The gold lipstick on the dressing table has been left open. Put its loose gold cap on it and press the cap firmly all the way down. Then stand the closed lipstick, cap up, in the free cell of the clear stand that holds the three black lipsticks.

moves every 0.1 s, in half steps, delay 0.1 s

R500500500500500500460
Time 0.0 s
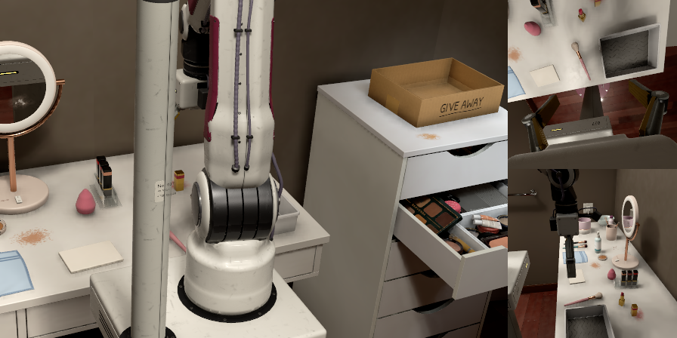C529 R488697620500600500589500545144

R499504510502500501460
R497512527504500501460
R494524555509500505500
R490538585514500507460
R488548610521500512460
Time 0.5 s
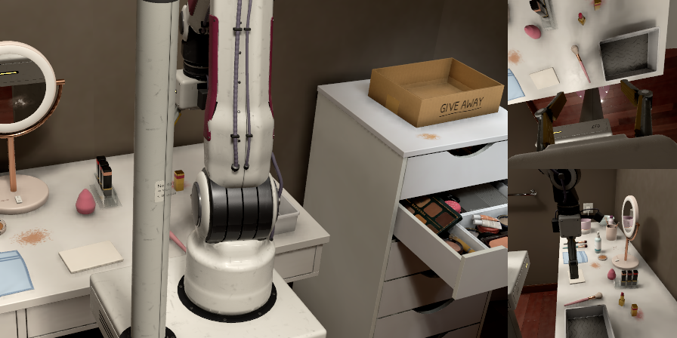C529 R488699624499600502589500545104

R486554626525500513460
R484558634529500514460
R483562636531500515460
R483568631530500512474
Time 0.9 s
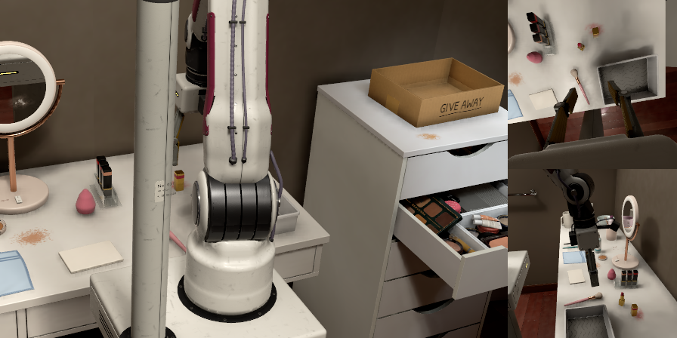C529 R485707644492599514589501545058

R483574625530500512500
R485580607524500510500
R486580584
R488570559
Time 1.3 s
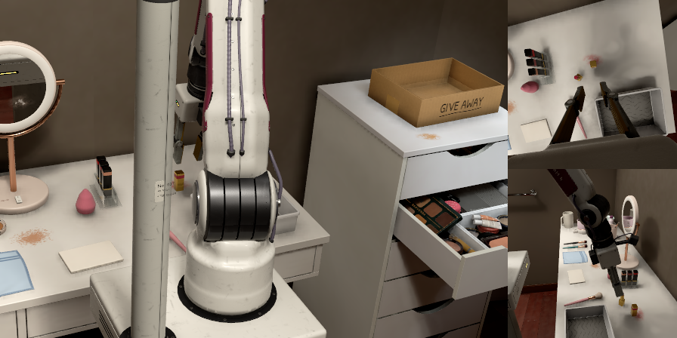C529 R482721664485595528589500546036

R491556539
R493536521
R497520509
hold
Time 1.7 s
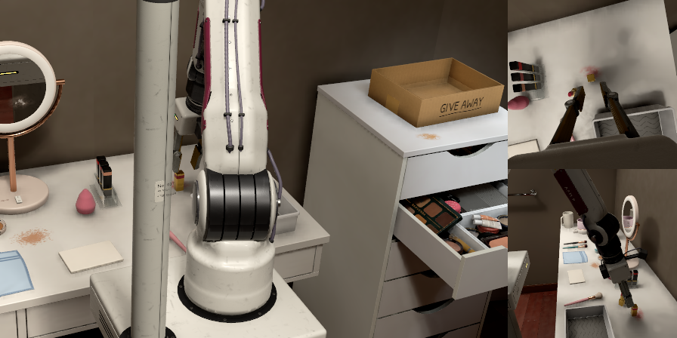C529 R481728669485594530589500545036

hold
hold
R495512509
R490524516
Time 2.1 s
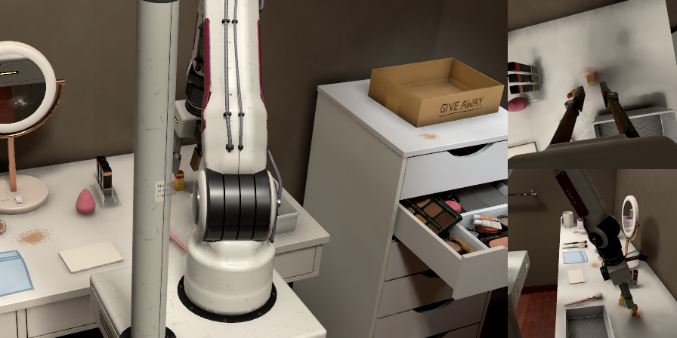C529 R481729669485594530589500545036

R486540523
R485546525502500501500
R488546521
R492536518502500501464
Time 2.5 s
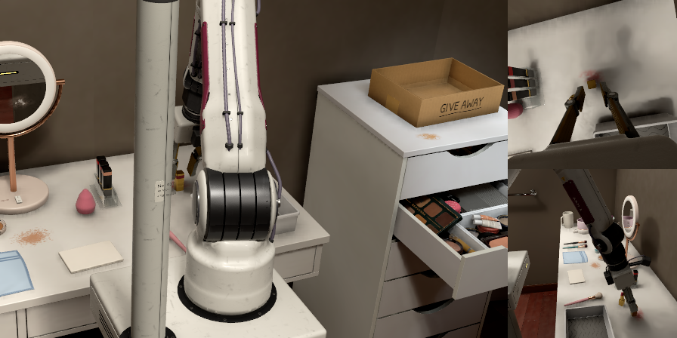C529 R479735673484594530589500546036

R497522509
hold
R499502502
hold
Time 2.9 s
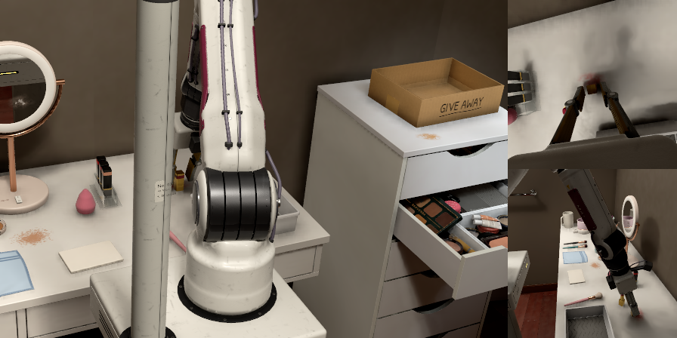C529 R478738674484594531589500545027

hold
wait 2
R500498500
R500484500
R500468500500502500500
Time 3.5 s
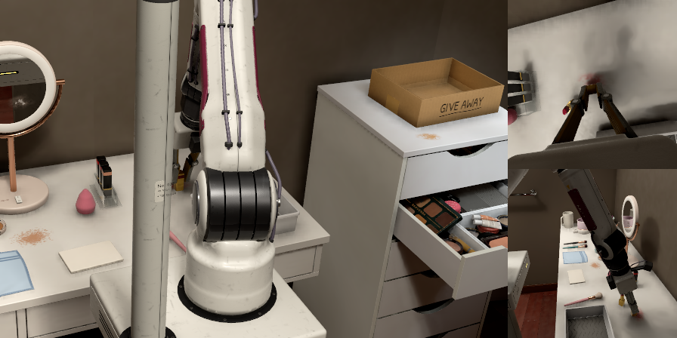C529 R478737674484594531589500545018

R500446500500510500500
R500434500500518500500
R502428501500526500500
R502432501498532499500
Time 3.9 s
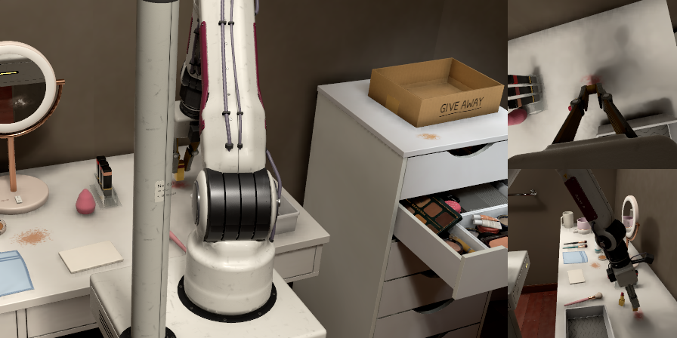C529 R478727674487594532593500537018

R501438498498536499500
R499444497498540499500
R494452492500542500500
R488458485500544500500
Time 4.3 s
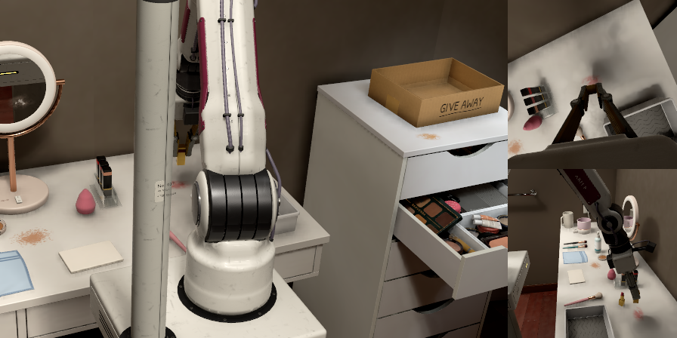C529 R478719674493594533598500519018

R481464476500544500500
R475476468500546500500
R469488462500546500500
R464500458500548500500
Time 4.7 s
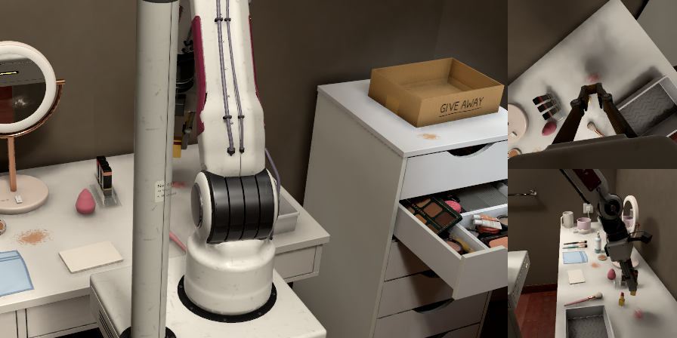C529 R474714669503594534600500492018

R461510453500550500500
R461520453500548500500
R469526462500536500500
R481528476
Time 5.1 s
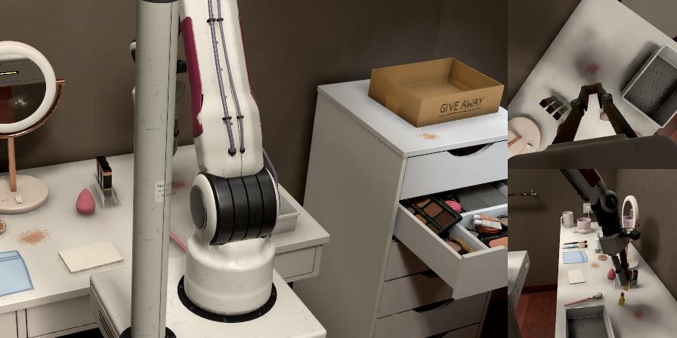C529 R468717662511594533595500469018

R491522489
R497512497499504502500
R498504499
hold
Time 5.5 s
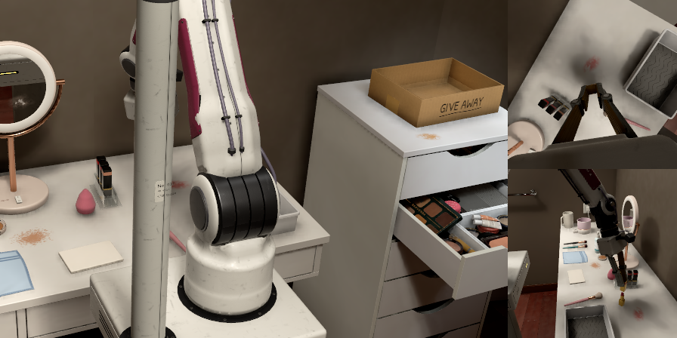C529 R467719661511594532594500466018

R500500500500500500500
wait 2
R500504500
R500510500
R502518501501502498500
R503526499
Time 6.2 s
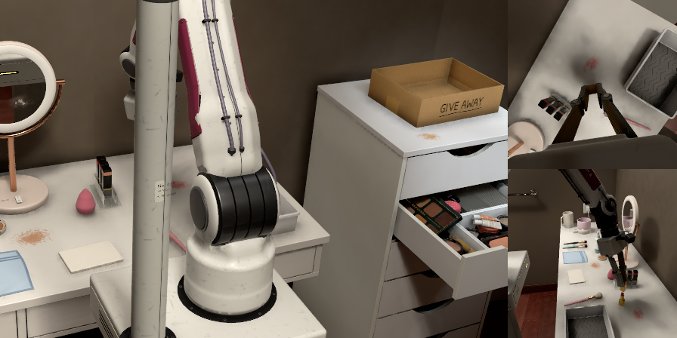C529 R467720661511594532594500466018

R501530498
R500532500
R500530500
R500532500
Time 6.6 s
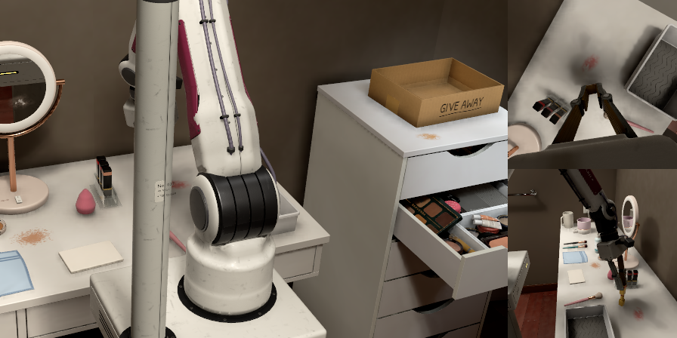C529 R468725661512594532594500465018

R500530500
R500530500
R500526500
R500524500
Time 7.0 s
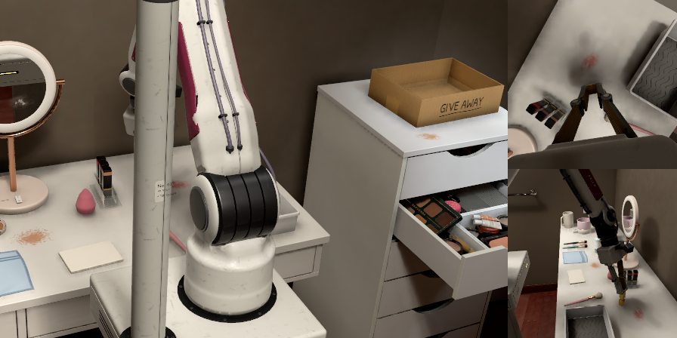C529 R468730661512594532594500465018

R500520500
R500520500
R500520500
hold
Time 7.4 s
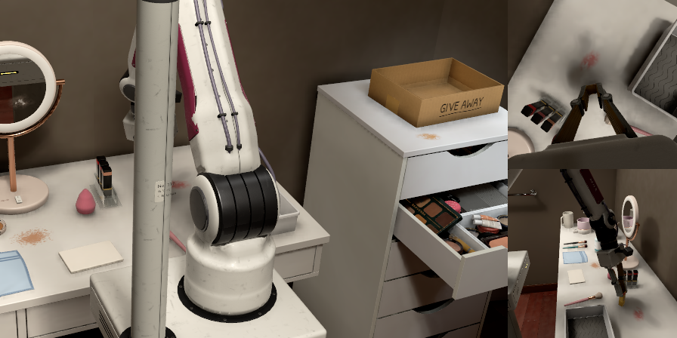C529 R468732661512594533594500465018

hold
hold
R500502500
R500484500
R500452500499492502500
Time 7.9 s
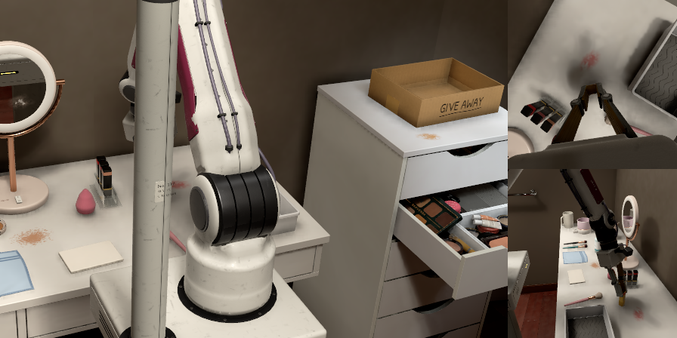C529 R468732661513594533594500465018

R500418500499482502500
R494398498500466500500
R487398495498456499500
R468412489498446499500
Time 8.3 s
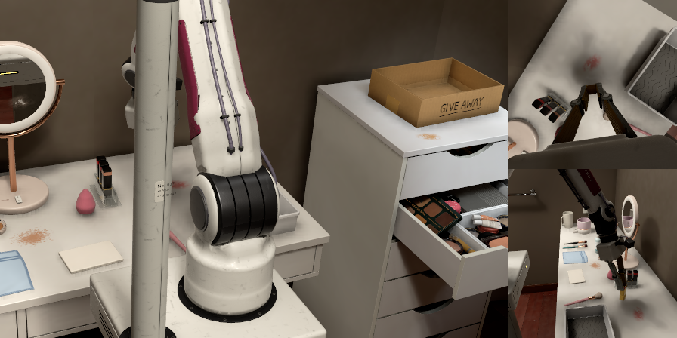C529 R467720661508594534597500476018

R444432479498440499500
R422458469500436500500
R405482461500434500500
R405496463500440500500
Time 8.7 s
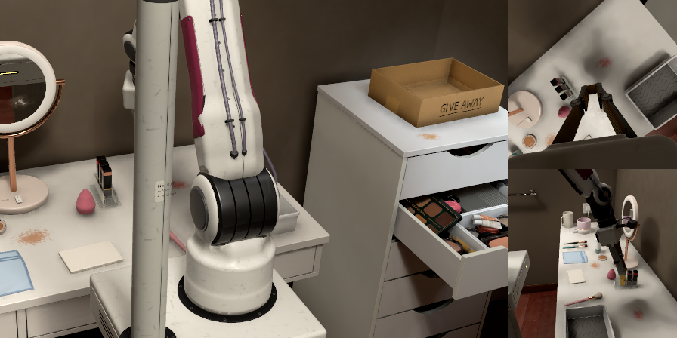C529 R459709658498594534600499508018

R410504465499448502500
R427506471499462502500
R445506477499474502500
R465504486
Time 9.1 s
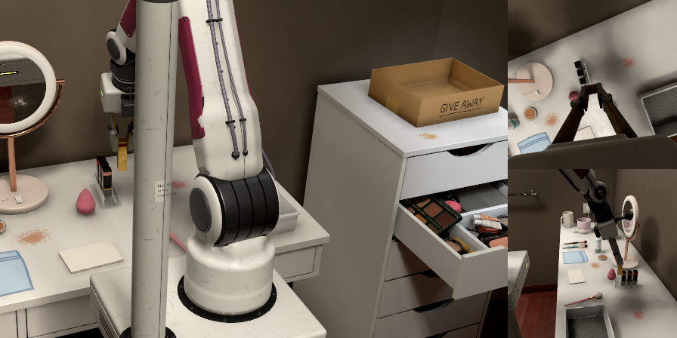C529 R444710652488594532593500536018

R481502494
R492500497
hold
hold
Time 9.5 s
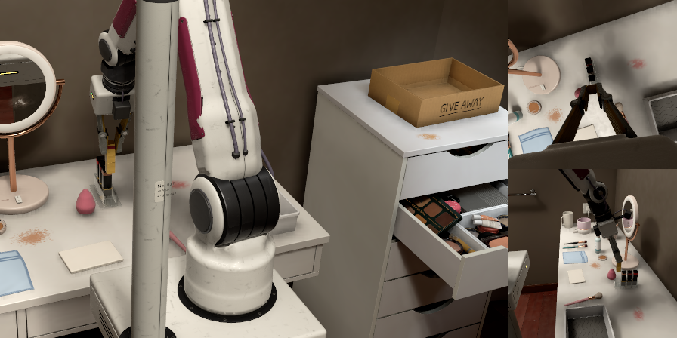C529 R442710651487594532592500538018

R500502500
R500518500
R502536501
R502558501
R501568503
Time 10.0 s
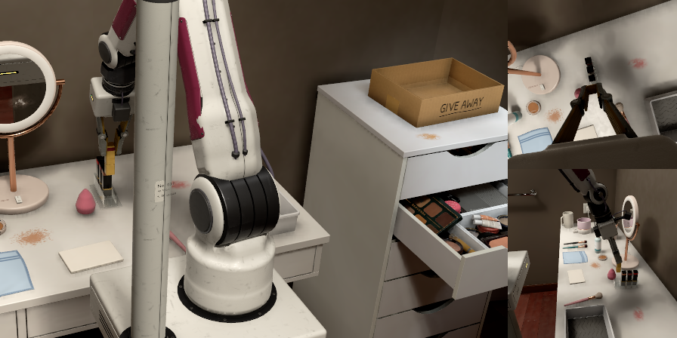C529 R442713651487594532592500538018

R500566500
R500558500
R501548498
R500542500
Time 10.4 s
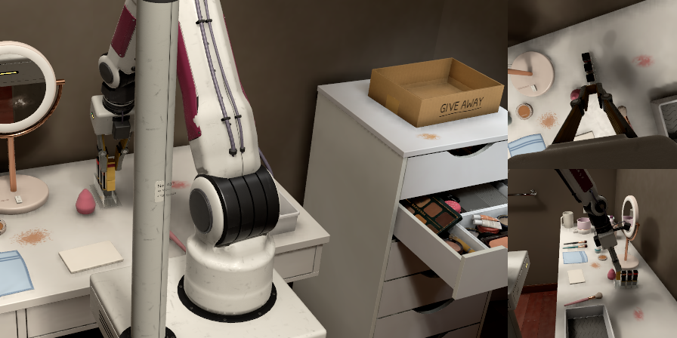C529 R442724651487594532592500538018

R500536500
R500532500
hold
hold
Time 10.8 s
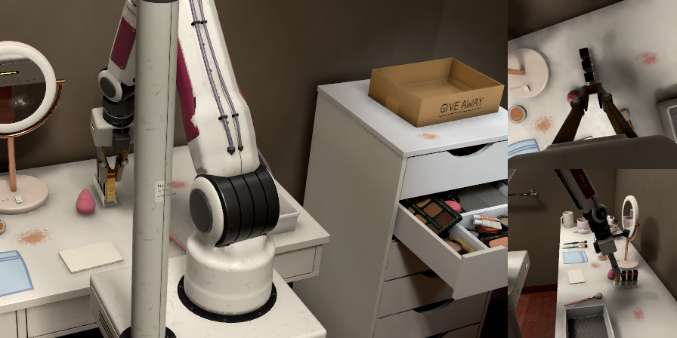C529 R442729651487594532592500538018

hold
R500502500
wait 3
R500502500500500500532
hold
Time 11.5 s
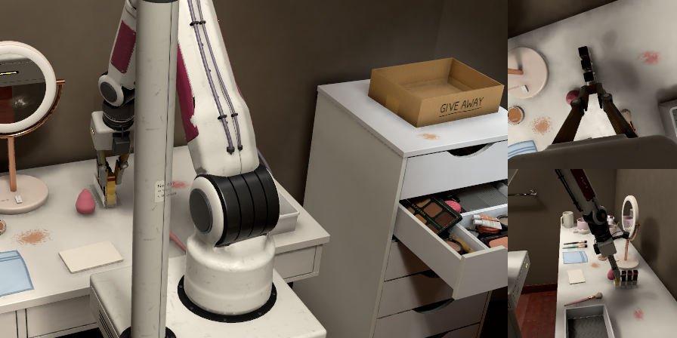C529 R442730651487594532592500538018

hold
hold
hold
hold
hold
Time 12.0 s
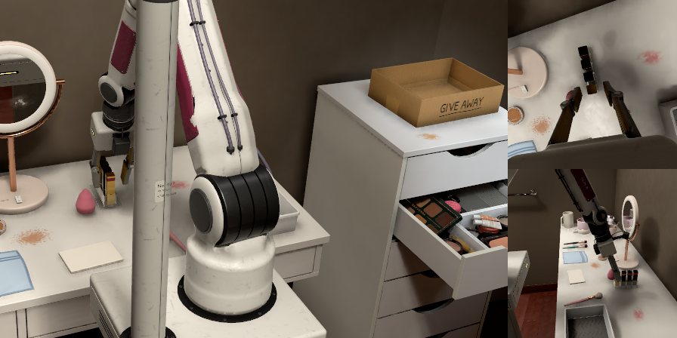C529 R442730651487594532592500538050

hold
R501492498
R503478492
R505454485500500500510
R511430474
R518416460
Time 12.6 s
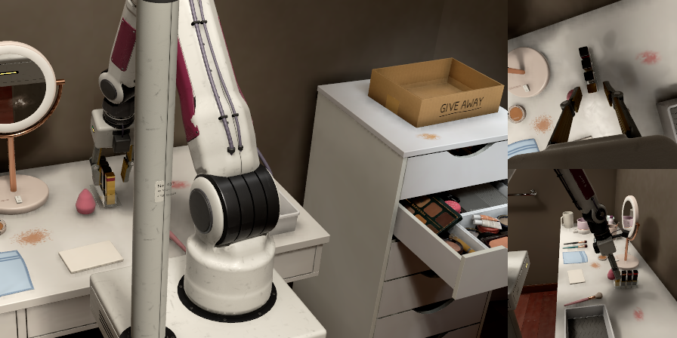C529 R442726650487594532592500538050

R528412444
R533422435
R537436436
R531454445
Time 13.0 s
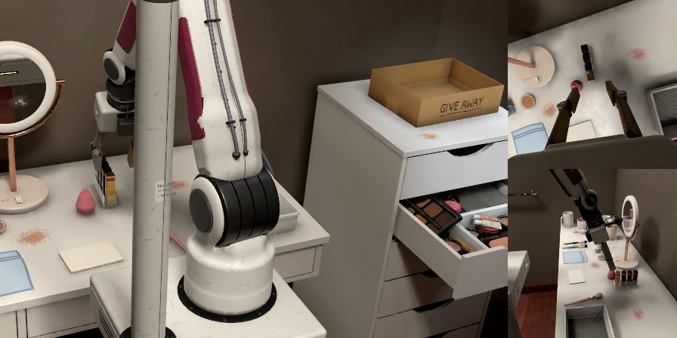C529 R447713641487594532592500538060

R525468458
R516482472
hold
hold
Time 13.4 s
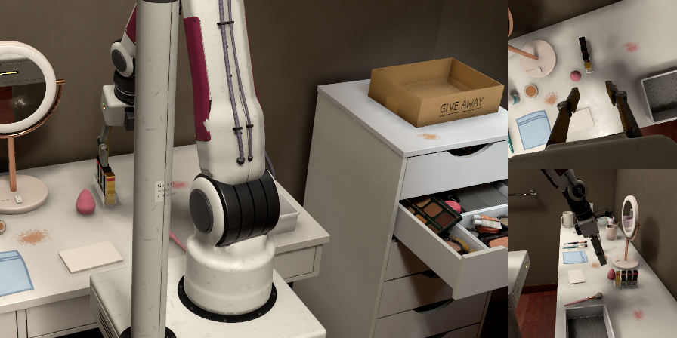C529 R450707635487594532592500538060

hold
hold
R500500500
hold
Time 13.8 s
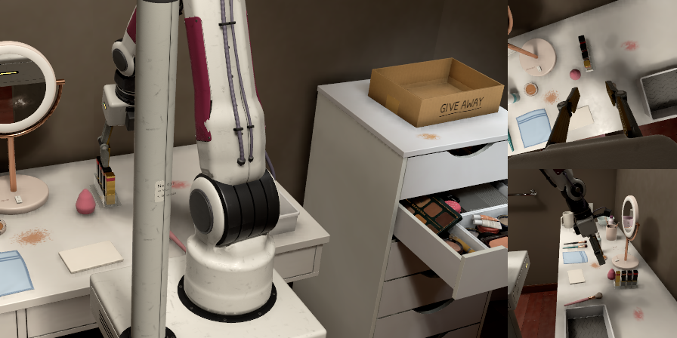C529 R451707634487594532592500538060

hold
hold
hold
hold
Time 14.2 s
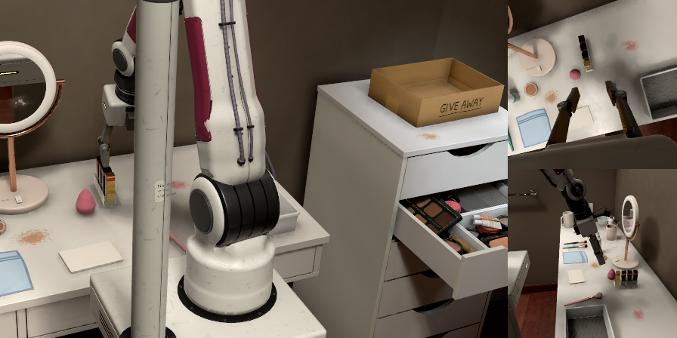C529 R451707634487594532592500538060

done
